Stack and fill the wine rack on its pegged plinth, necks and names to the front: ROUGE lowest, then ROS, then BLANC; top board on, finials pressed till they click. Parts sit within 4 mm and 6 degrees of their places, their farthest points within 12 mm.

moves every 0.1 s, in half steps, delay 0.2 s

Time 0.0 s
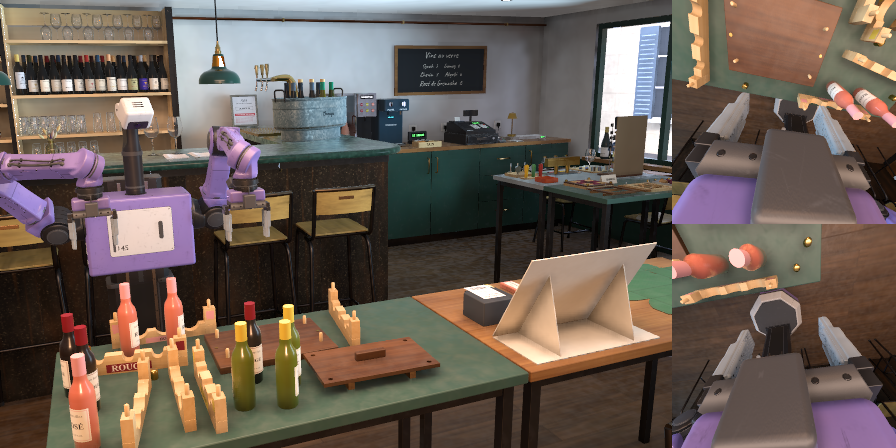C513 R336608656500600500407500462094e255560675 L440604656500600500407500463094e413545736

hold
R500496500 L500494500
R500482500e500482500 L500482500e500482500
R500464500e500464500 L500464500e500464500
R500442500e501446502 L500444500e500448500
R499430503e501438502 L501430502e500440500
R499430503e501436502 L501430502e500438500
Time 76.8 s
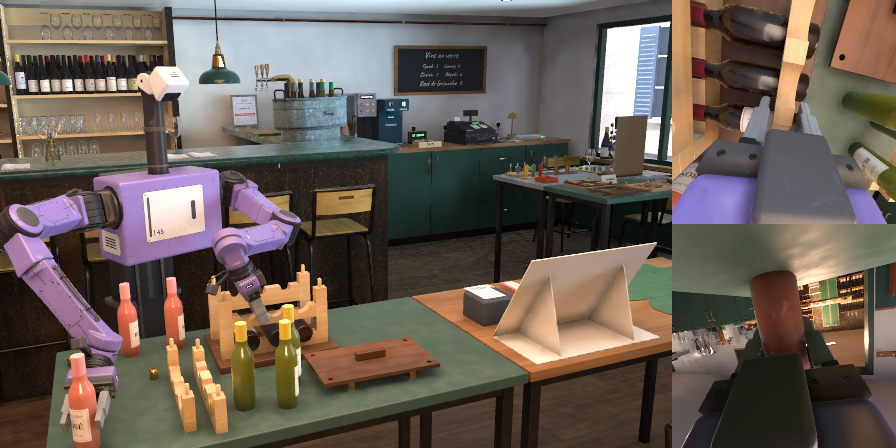C513 R373664521511537408599500512054e316581594 L451652629533594512536500407040e461608701

R500462500500500500490
R500426500
R498400501
R499394503
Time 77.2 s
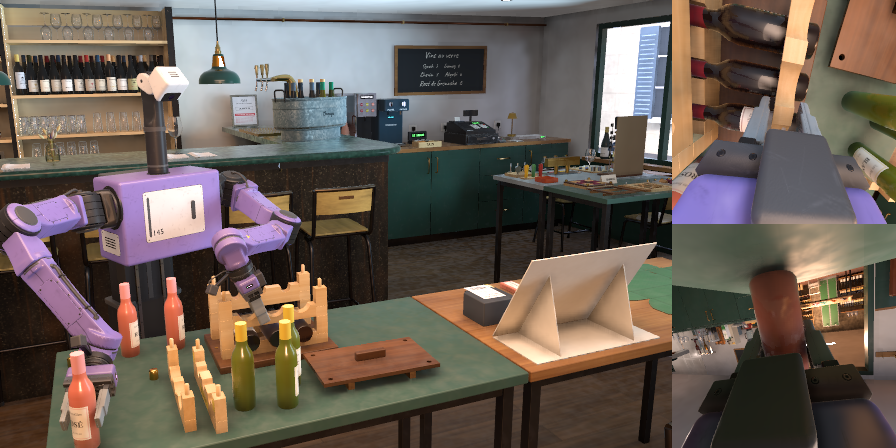C513 R373661521511537408599500512054e314579595 L451652628533594512536500407040e461608701

R499410503
R501440502
hold
hold
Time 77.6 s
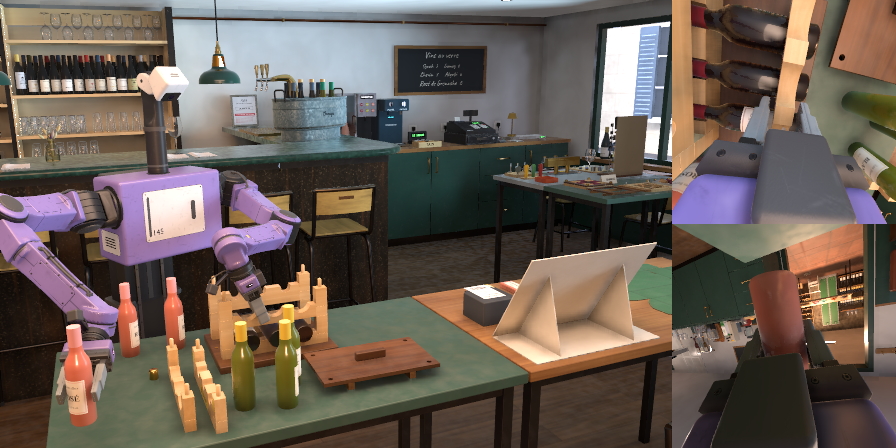C513 R372647521511537408599500512054e306574597 L451652629533594512536500407040e461608701

hold
hold
hold
hold
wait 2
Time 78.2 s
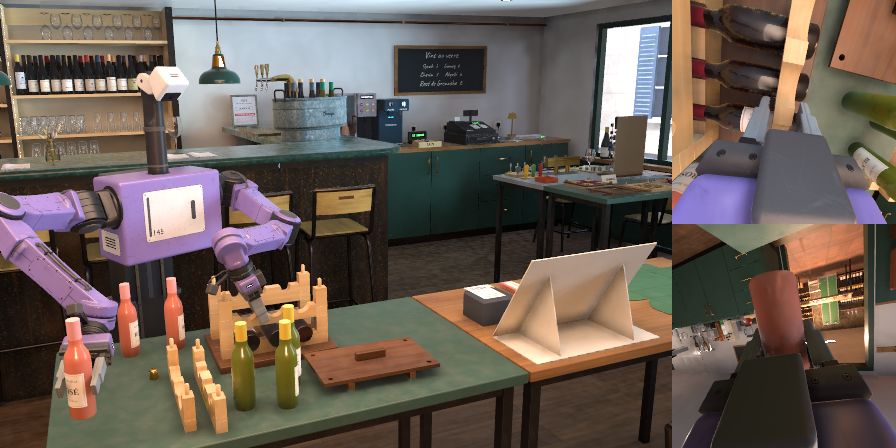C513 R373645521511537408599500512054e305573598 L451652629533594512536500407040e461608701

hold
R499496503
L499498503
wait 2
R501496502
hold
R502494504 L501498502500500500540
R506488512502496508500 L501486502
R512480523503492519500 L502470504
R525462543505484536500 L507444510498500501500
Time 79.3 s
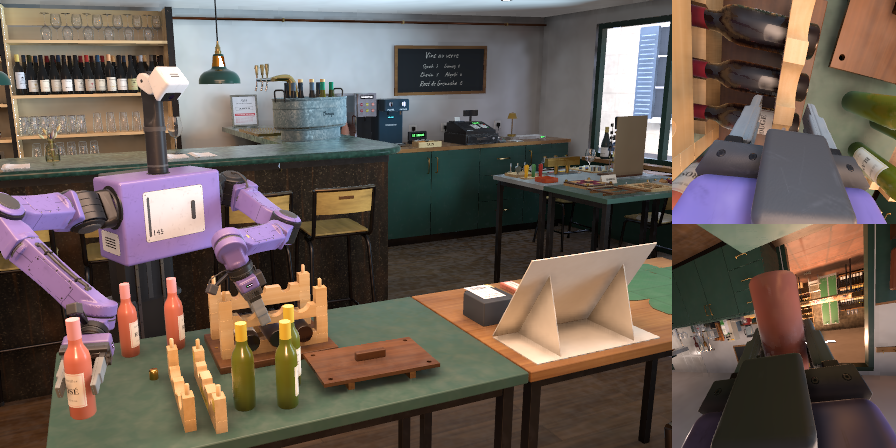C513 R373645521511537408599500512054e305573598 L451652629533594512536500407080e461607701

R537444562507476553500 L512420519497500504500
R551426582509466570500 L525402535496500509500e550438531
R559414596510458580500 L538394552494500514500e562438551
R560410604511452587500 L552394570494500519500e572446573
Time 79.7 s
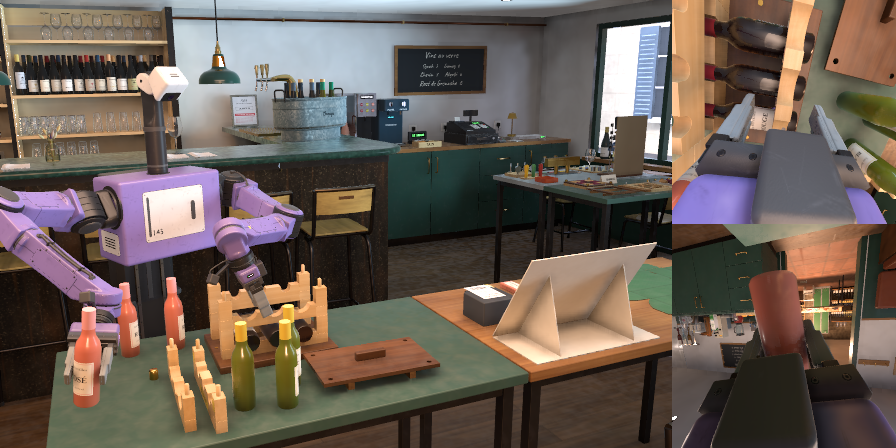C513 R377639528512542410595521523054e306567599 L452642630532594511536499407080e465600702

R562406607511448587500 L560396581491500522500
R561410610511446587500 L564398589492500524500
R562418612513442586500 L566400592491500527500
R568432618512440584500 L567400591493500526500
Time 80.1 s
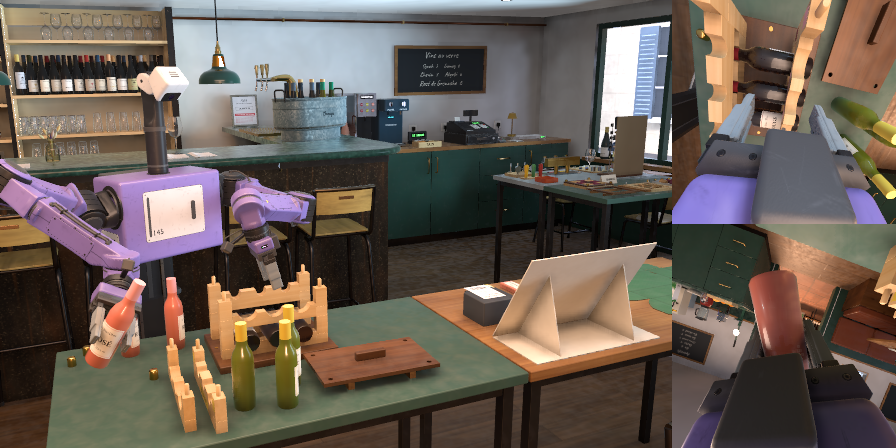C513 R386626543513553416569556546054e311551604 L460627641522597507536499407080e475593714

R571450623511436582500 L567400591491500527500
R576470630512434579500 L563404587492500524500
R579486635511432578500 L559412580491500522500
R580496637512430575500 L547430566493500517500
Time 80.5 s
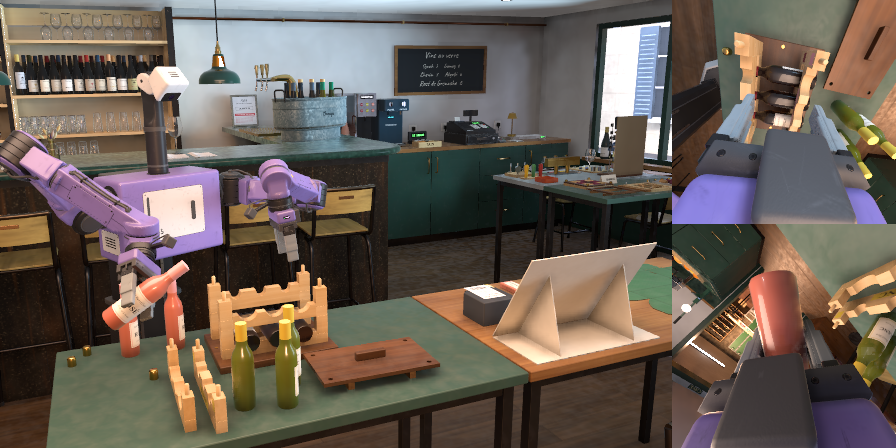C513 R396618560513563423523573564054e319537613 L470613654509600503535500407080e483586729

R581502638513426572500 L534448548496500513500
R582504637512424571500 L520468530
R583504639513422568500
R583504639512420566500
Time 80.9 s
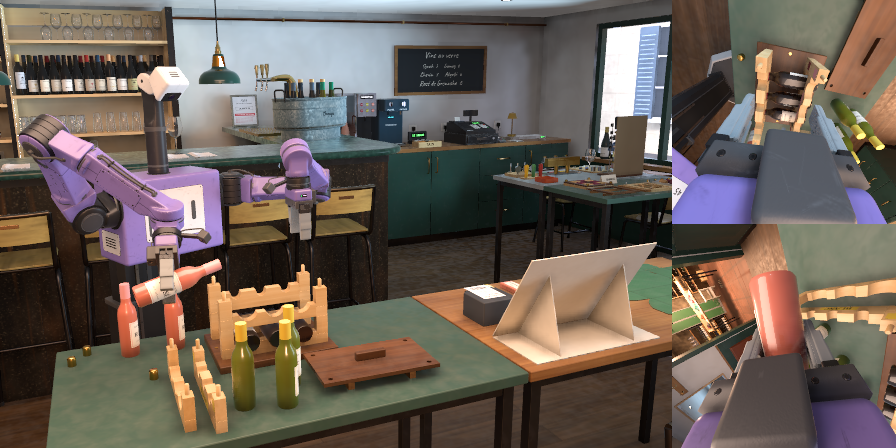C513 R408617580513572432471568567054e331530619 L476603662501600500535499406080e486583738

R582504640513418563500
R583504642513416561500
R582504640512414559500
R581508638512412554500
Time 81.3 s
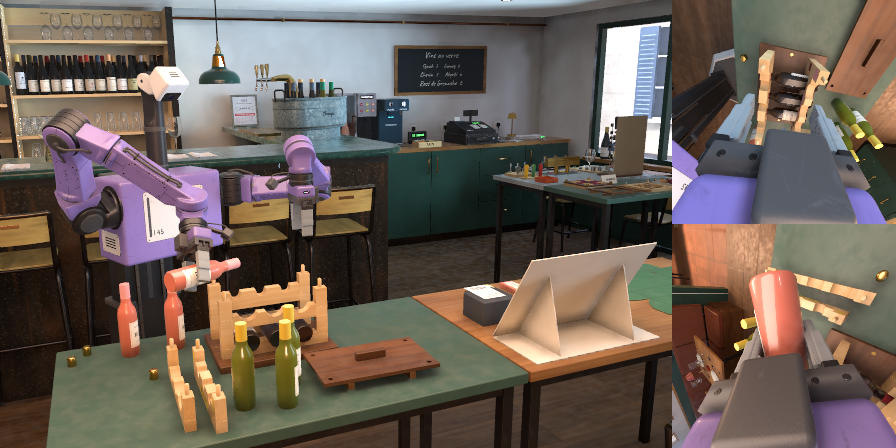C513 R420618600513580442427548549054e342528625 L477603663500600500535500406080e486582739

R576516634513410552500
R570538622514408549500e575526515
R560560607512408545500
R549582585511416539500
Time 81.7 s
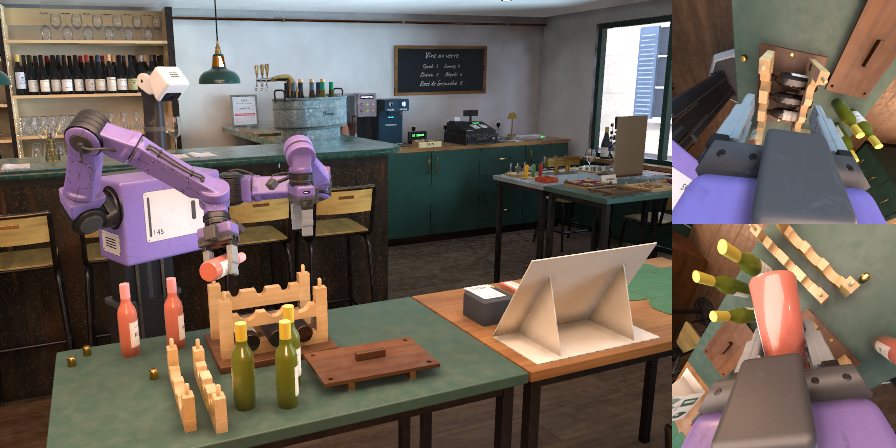C513 R431620619513587453403521512054e353530628 L477603663500600500535500406080e486582739

R536592565510426533500
R526582545507444523500
R515562528506460515500
R506536517
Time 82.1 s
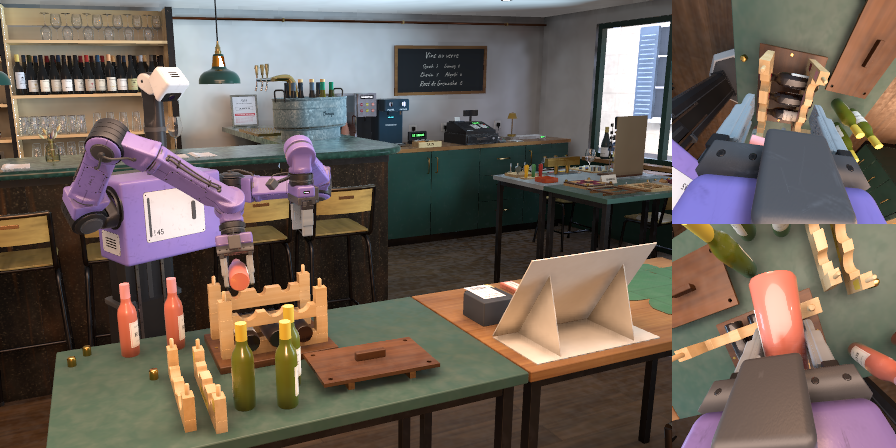C513 R438633630513592463404503474054e364537627 L477603663500600500535500406080e486582739

hold
hold
R499500503
hold
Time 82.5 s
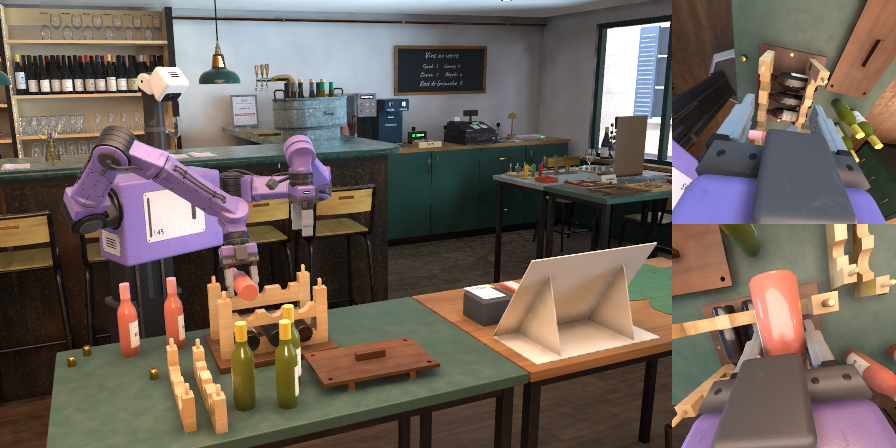C513 R439637632513593465407500464054e366539627 L477603663500600500535500406080e486582739

R501498502501500502500
hold
hold
hold
hold
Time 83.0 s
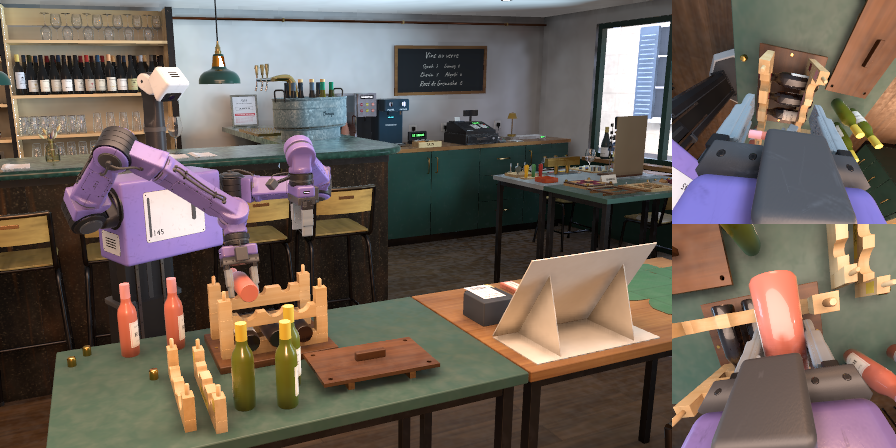C513 R439638632513593466407500464054e366540627 L477603663500600500535500406080e486582739

hold
hold
hold
L497498499
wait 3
L500500500
hold
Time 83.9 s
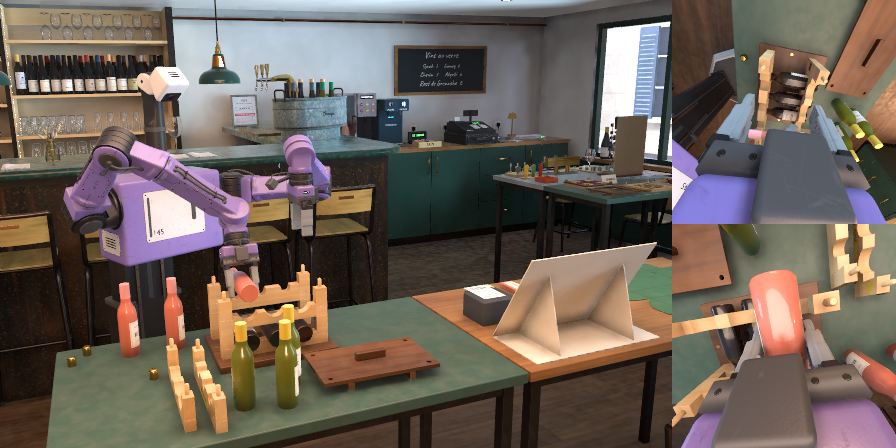C513 R439638632513593466407500464054e366540627 L477603663500600500535500406080e486582739

R498502501
R498510501
R498524501
R498538501
R497548499
R497552499
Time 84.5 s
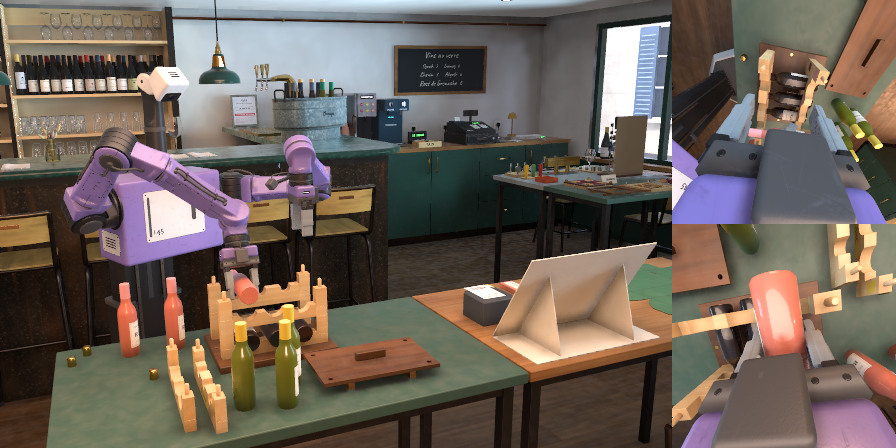C513 R439641632513593466407500464054e368541626 L477603663500600500535500406080e486582739

R497548499502500499500
R497540499
R498530501
R498520501
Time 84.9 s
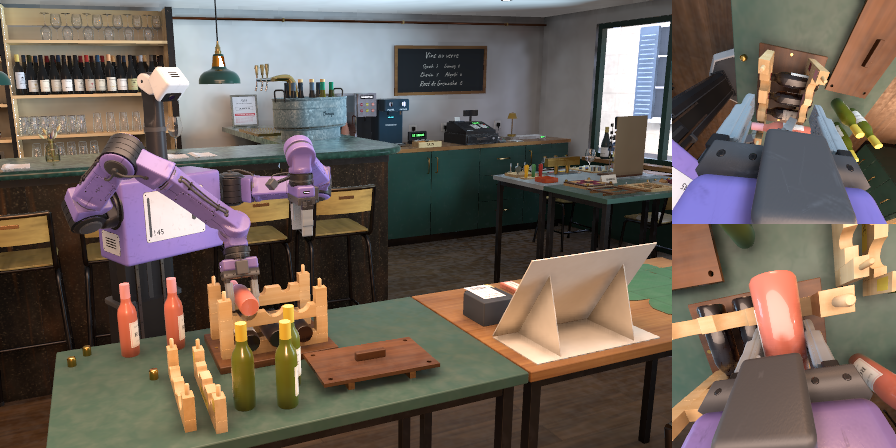C513 R439648632513593466407500464054e371545625 L477603663500600500535500406080e486582739

R498512501
R498506501
hold
hold
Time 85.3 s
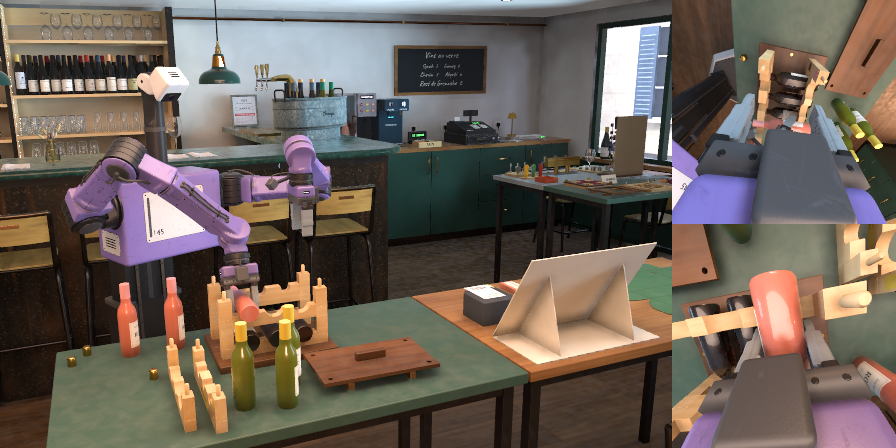C513 R438651632513593466407500464054e372546625 L477603663500600500535500406080e486582739

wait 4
R498498501
hold
hold
R498500501500500500510
R498500501500500500506
hold
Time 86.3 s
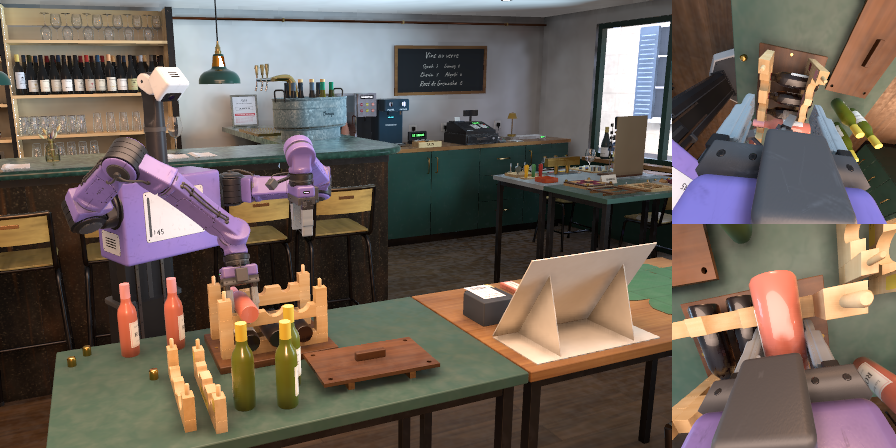C513 R438652632513593466407500464056e372546625 L477603663500600500535500406080e486582739

hold
R498492501
R497476504
R490452507504500498500
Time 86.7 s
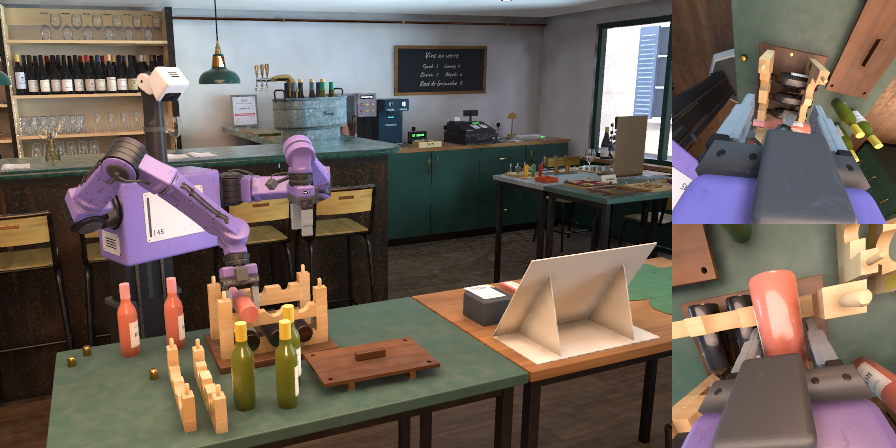C513 R438652632513593466407500464060e372546625 L477603663500600500535500406080e486582739

R480426513510502497500
R459412512525506496500e411460463
R435412509544510493500e371474429
R410426504565516491500e335506399
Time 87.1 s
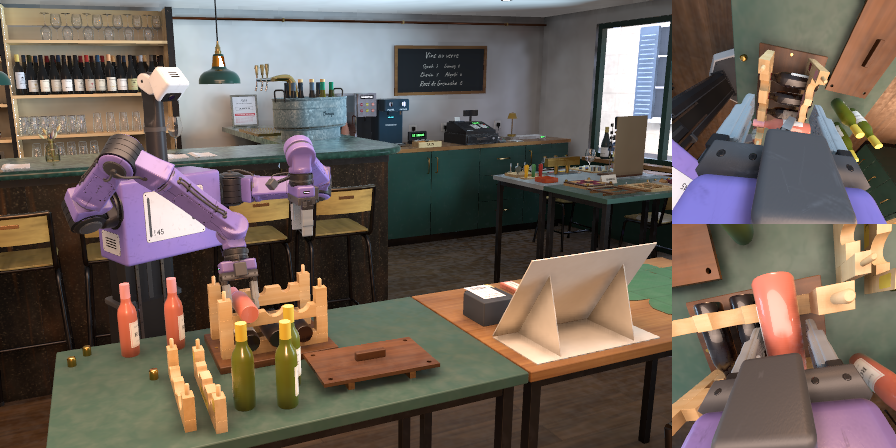C513 R437645633514594468406502465060e366542623 L477603663500600500535500406080e486582739

R386446498581520492500e303544381
R371466495594522494500e289582384
R364480494600524498500
R367498495603522503500
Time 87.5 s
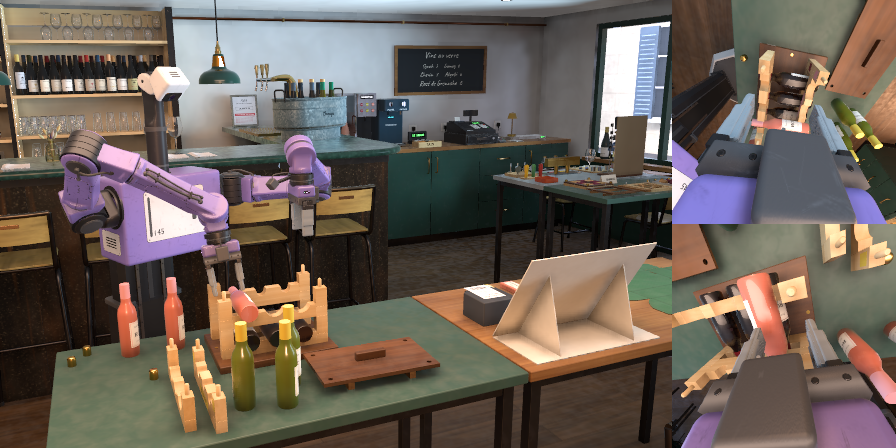C513 R424634633517599497404515475060e340544608 L477603663500600500535500406080e486582739

R372514496604522509500
R382538498606520513500
R394560499606518517500
R404576498602514519500
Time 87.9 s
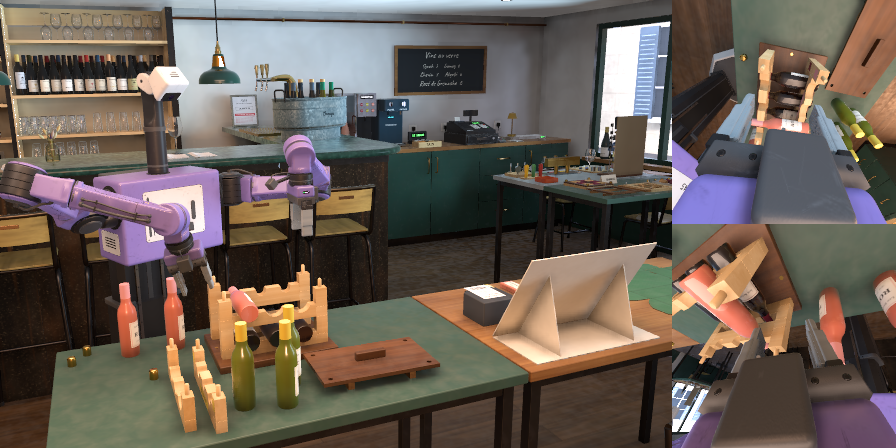C513 R405633632518588544402522496060e313563598 L476603663500600500535500406080e486582739

R415582497594510521500
R430574496580506519500
R446558496562504515500
R465538498542502512500
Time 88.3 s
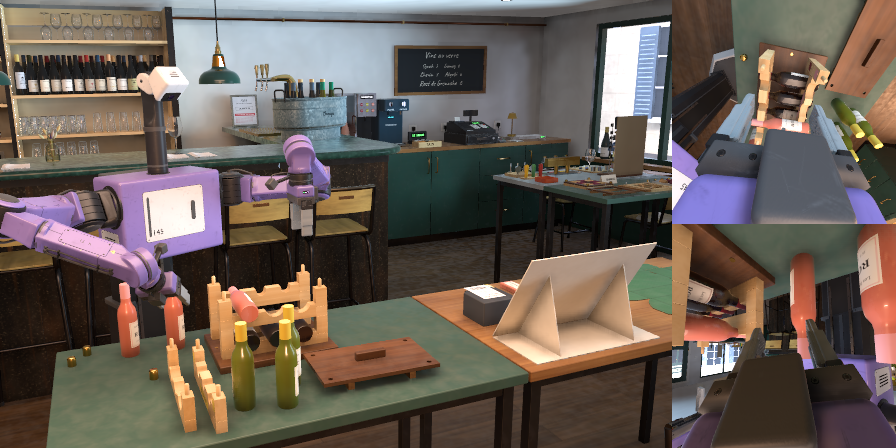C513 R390644632515557581401510511060e307578597 L476603663500600500535500406080e486582739

R481522498
R491510500
hold
hold
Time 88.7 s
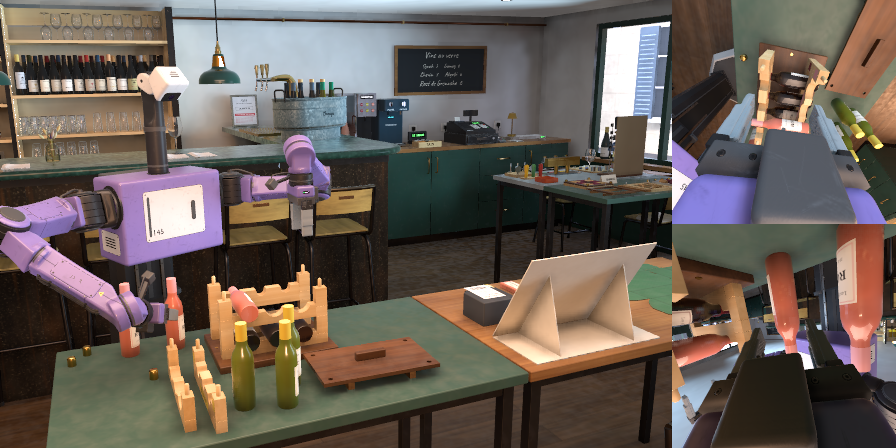C513 R385650632513538592401501514060e310582596 L476603663500600500535500406080e486582739

hold
R502508512500500500520
R503516528
R508532554
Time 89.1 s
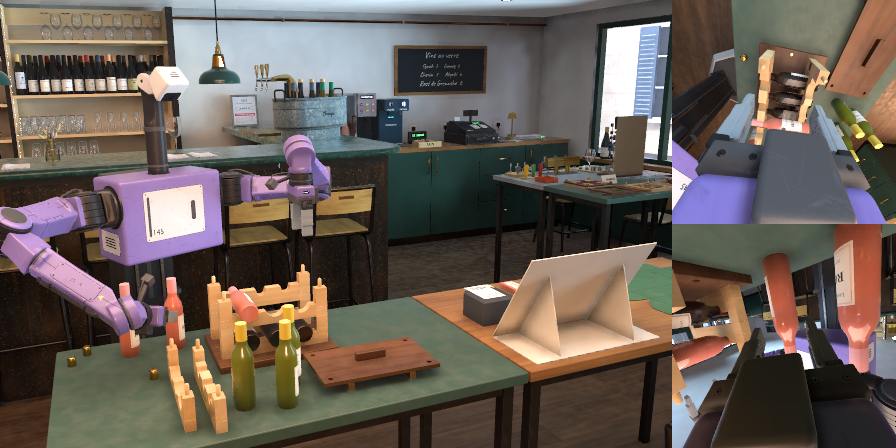C513 R385650632513537592401500514064e310582595 L476603663500600500535500406080e486582739

R510544576498500501500
R513552590
R513554595
R513550586
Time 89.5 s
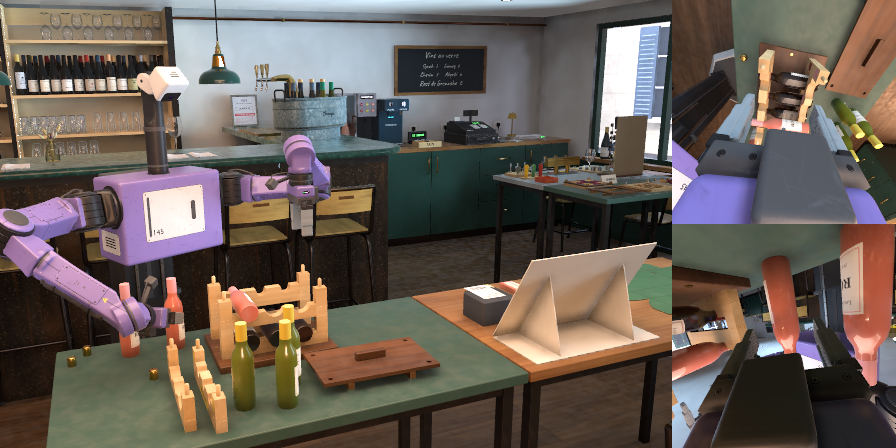C513 R386655639513537592401500514080e312584595 L476603663500600500535500406080e486582739

R509542574
R507532557
R505522540
R503514523
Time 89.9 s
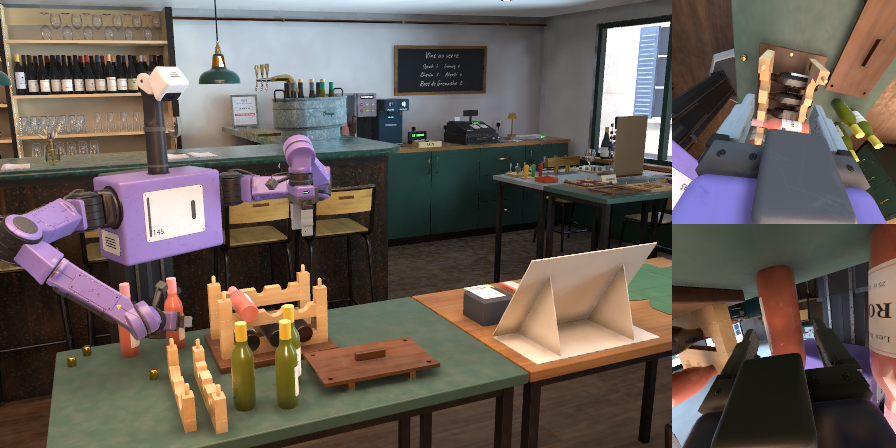C513 R388662652513538592401500514080e317588594 L477603663500600500535500406080e486582739

hold
hold
hold
hold
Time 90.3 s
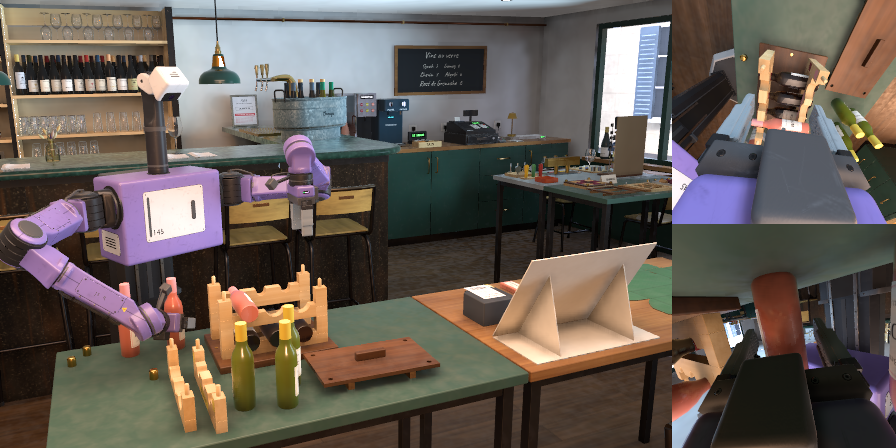C513 R388664656513538592401500514080e318589594 L477603663500600500535500406080e486582739

R500500500500500500460
R500500500500500500460
R500500500500500500460
R500500500500500500490
R500490500500500500490
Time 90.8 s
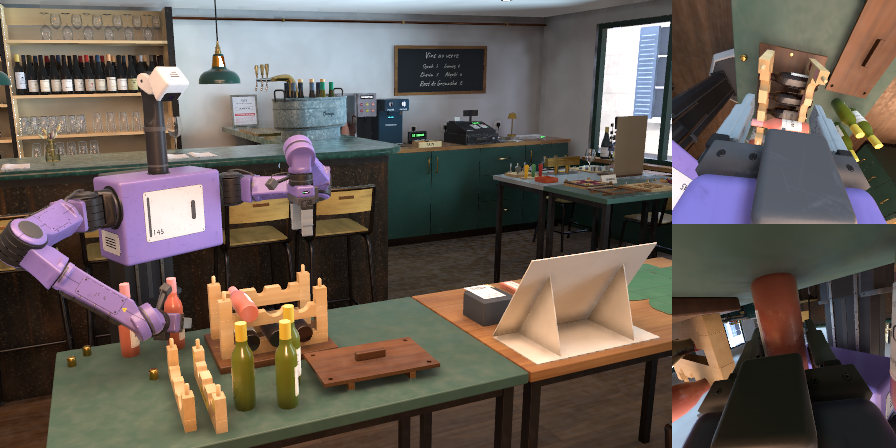C513 R388664656513538592401500514054e318589594 L477603663500600500535500406080e486582739

R500474500500500500490e496484500
R500446500
R500412500
R498396501
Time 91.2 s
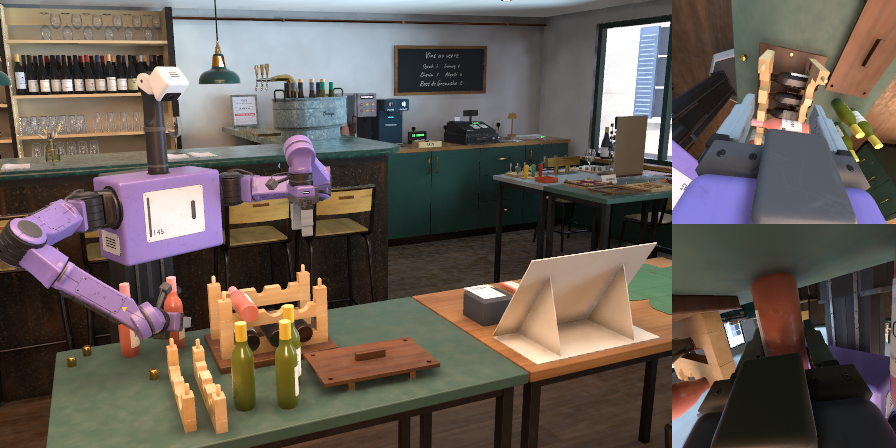C513 R388662656513538592401500514054e317588594 L477603663500600500535500406080e486582739

R499402503
R499426503
hold
R500478500
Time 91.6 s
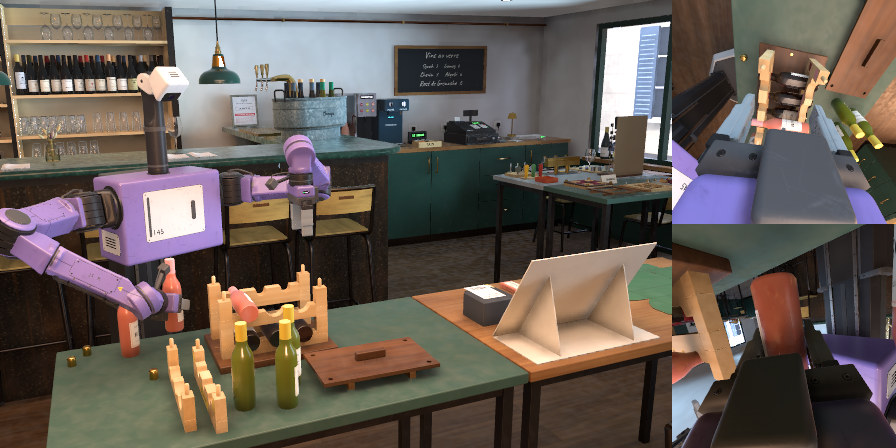C513 R388648656513538591401500514054e311582595 L476603663500600500535500406080e486582739

hold
hold
hold
hold
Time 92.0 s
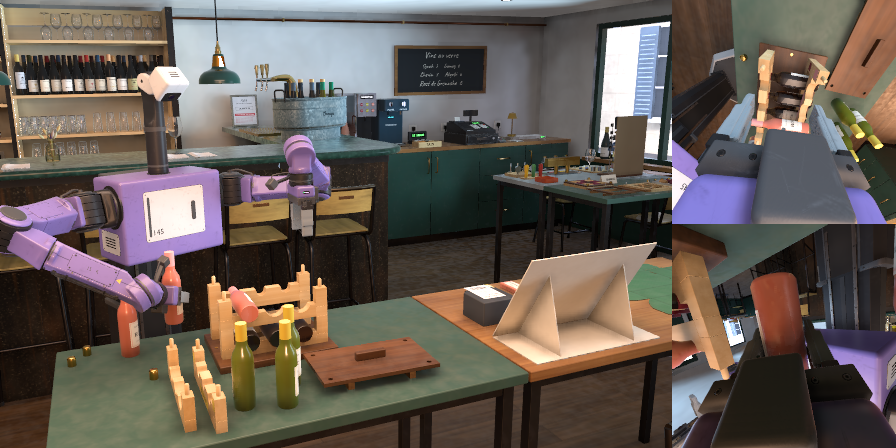C513 R388645656513538592401500514054e310581596 L477603663500600500535500406080e486582739

hold
Re488522502
Re481536503
Re474548507 Le500500500
Re473550509
Re473548509
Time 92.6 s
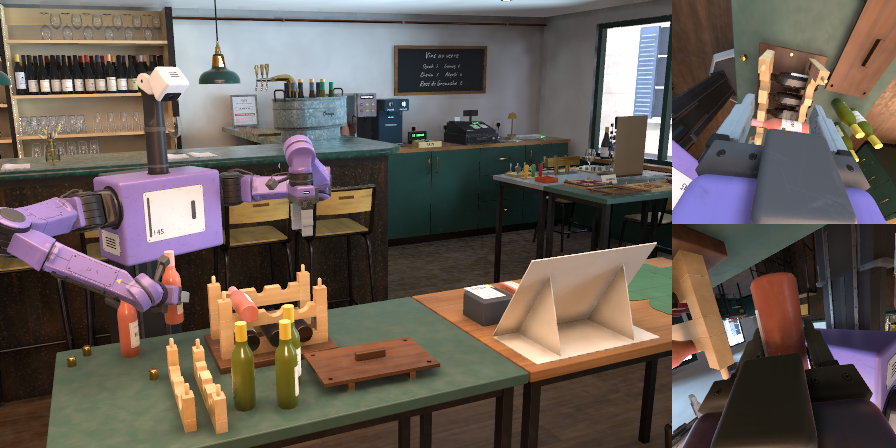C513 R388645656513538592401500514054e308585596 L477603663500600500535500406080e486582739

Re476546510
R500490500 L505500502500498500500
R500474500 L515500503500494500500
R504446498496500497500 L536500504500486500500
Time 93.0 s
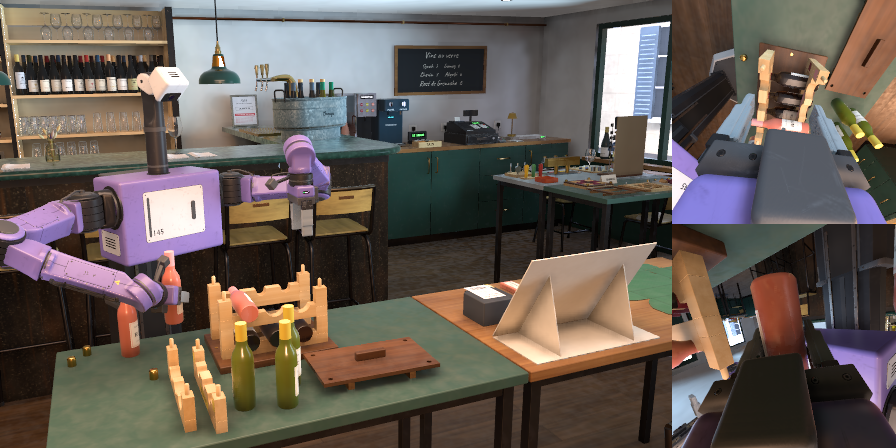C513 R388645656513538592401500514054e304592597 L477603663500600500535500406080e486582739

R511412499489500497500 L561500505500476500500
R528388497476500492500 L586500505500466500500e501504506
R552378496458498488500 L605500507500458500500e500506504
R581390492440496484500 L615500508500454500500
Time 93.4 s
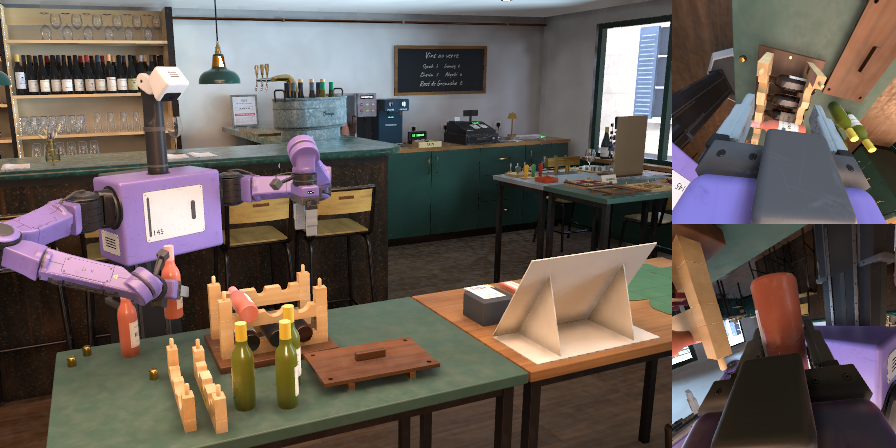C513 R389638655513540591401501514054e302589598 L482603663500600500542500409080e486582740

R613416489426494480500 L615500508500454500500
R643446485417492480500e644424477 L600500507500460500500
R666474482413490480500e681412492 L578500507499470498500
R681492480410486483500e700406512 L552500505499480498500
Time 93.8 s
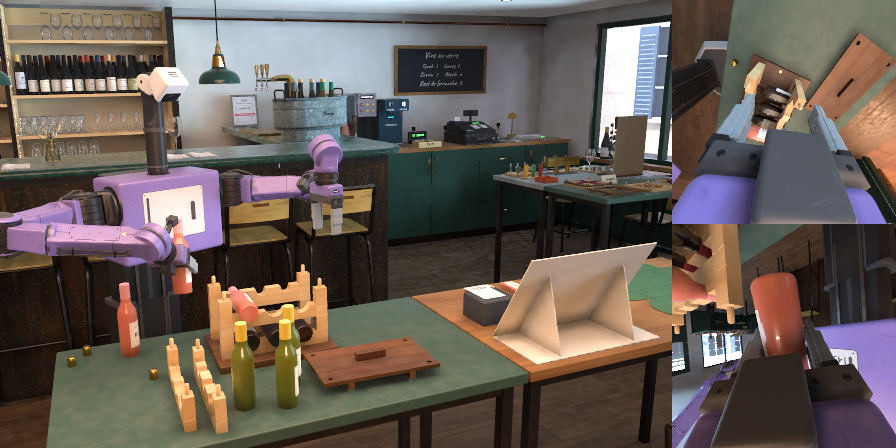C513 R400623654515564575401512509054e313580595 L498603664499600500561501421080e486582739

R688500479409484486500
R689508479409482489500
R687516478408482491500
R681530476408480496500
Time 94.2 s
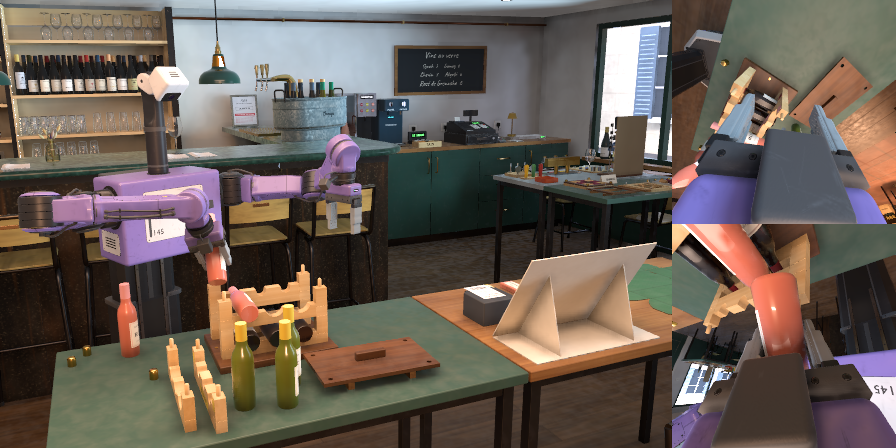C513 R426621651516590541402521494054e343566598 L506603664500600500570500428080e486582738

R676546474410478499500
R662558474414480504500
R645564476421480505500
R616560480436484506500
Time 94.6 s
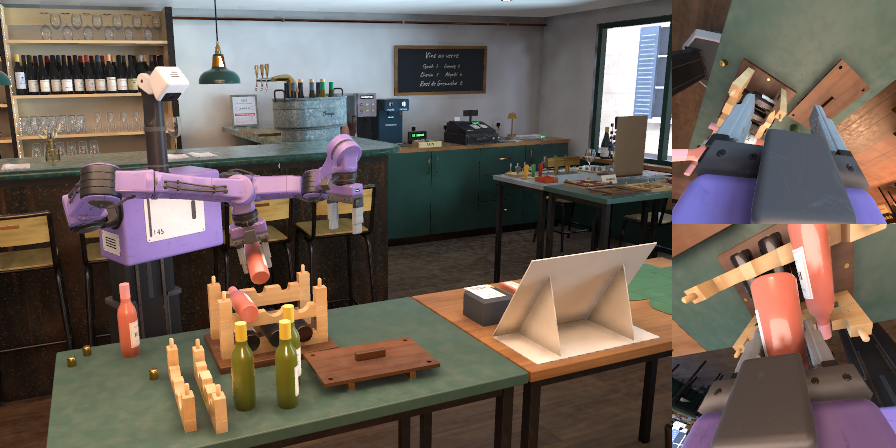C513 R453626648515599499404515476054e372557617 L506603665500600500570500429080e486582738

R581548487453488504500
R549532490
R523516493485496501500
hold
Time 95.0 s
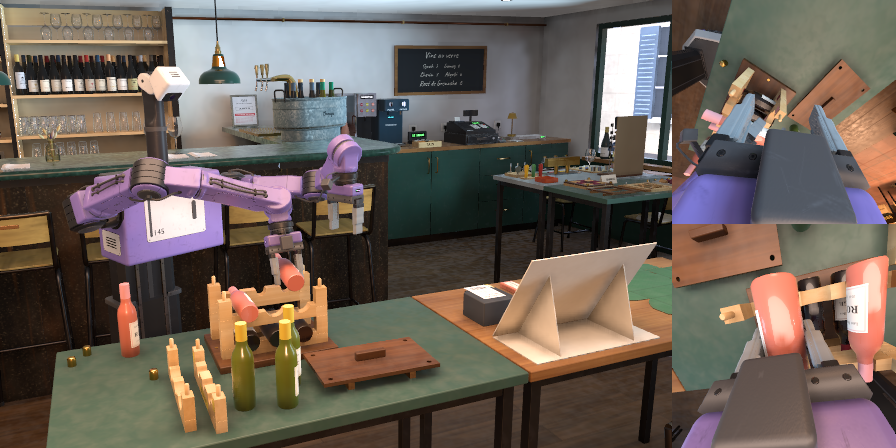C513 R470635645513594469406502466054e388561635 L507603665500600500570500429080e486582738

R501502497
hold
hold
hold
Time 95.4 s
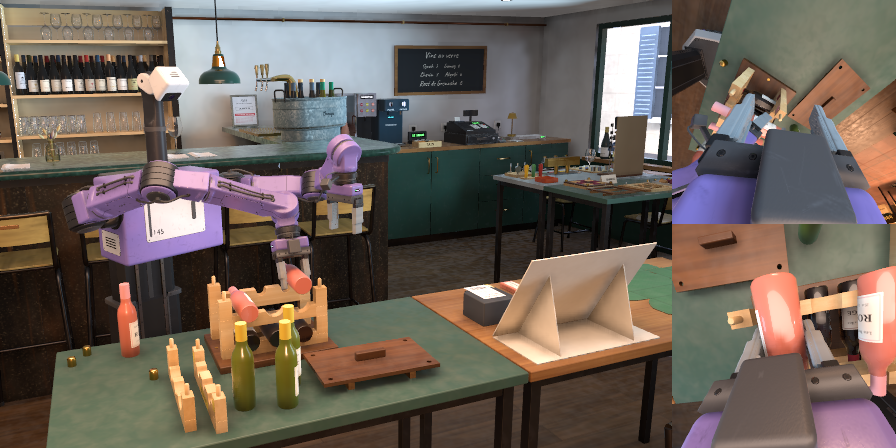C513 R472637644514593465407500464054e389562637 L506603664500600500570500429080e486582738

R498506501
R498516501
R498532501
R500544500
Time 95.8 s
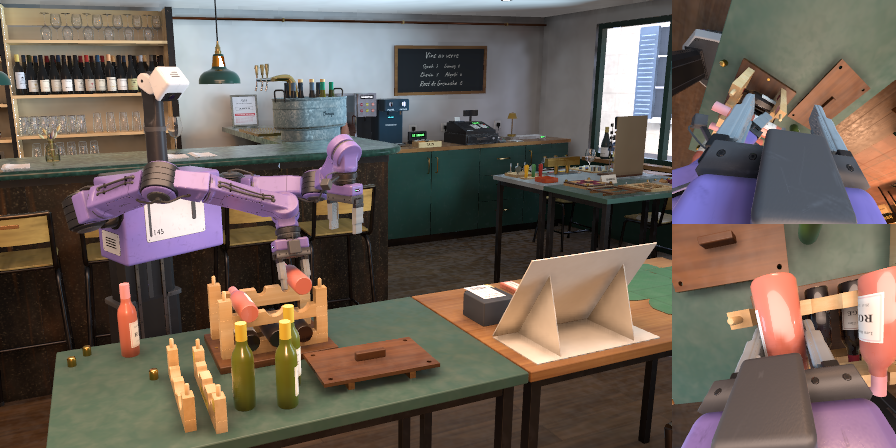C513 R472638644513593465407500464054e389562637 L506603665500600500570500429080e486582738

R500550500
R498552501
R498544501
R498536501
